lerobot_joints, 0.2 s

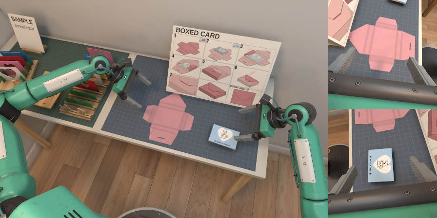R joints 45 48 -24 98 -79 94 -52, 583 -267 123, 1 71 -71, 100 0 0, 106. L joints 86 49 -85 97 -60 60 -49, 614 127 134, 1 -71 -71, -100 0 0, 106. Torso joints 521. Base. Camera 141 -153 914, 47 20 -86, 29 -96 -6
{"right_j1.pos": 44.9, "right_j2.pos": 47.8, "right_j3.pos": -24.3, "right_j4.pos": 98.5, "right_j5.pos": -78.6, "right_j6.pos": 94.1, "right_j7.pos": -51.9, "right_grip.pos": 96, "left_j1.pos": 86.4, "left_j2.pos": 48.7, "left_j3.pos": -84.5, "left_j4.pos": 97.2, "left_j5.pos": -59.8, "left_j6.pos": 60.3, "left_j7.pos": -49.5, "left_grip.pos": 96, "t1.pos": 520.6, "forward.pos": 0.0, "left.pos": 0.0, "turn_left.pos": 0.0}

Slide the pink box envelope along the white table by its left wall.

{"right_j1.pos": 44.0, "right_j2.pos": 48.0, "right_j3.pos": -24.4, "right_j4.pos": 99.1, "right_j5.pos": -79.3, "right_j6.pos": 93.3, "right_j7.pos": -51.6, "right_grip.pos": 96, "left_j1.pos": 85.6, "left_j2.pos": 48.5, "left_j3.pos": -84.8, "left_j4.pos": 97.3, "left_j5.pos": -60.3, "left_j6.pos": 59.5, "left_j7.pos": -49.6, "left_grip.pos": 96, "t1.pos": 520.2, "forward.pos": 0.2, "left.pos": 0.2, "turn_left.pos": 0.0}
